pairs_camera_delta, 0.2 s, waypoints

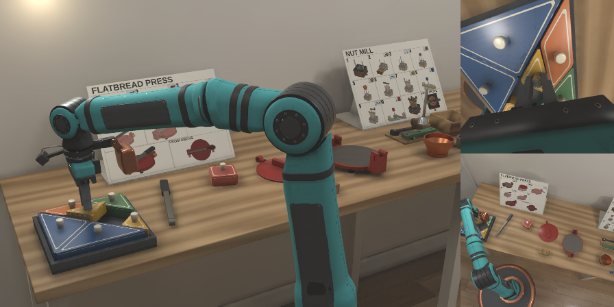R -358 122 1411, 3 92 40, -42 -35 84, 17. Base. Camera 1593, -2 -92 -39

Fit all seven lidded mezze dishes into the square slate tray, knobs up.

position x=-2 y=+6 z=+2 grip=-17
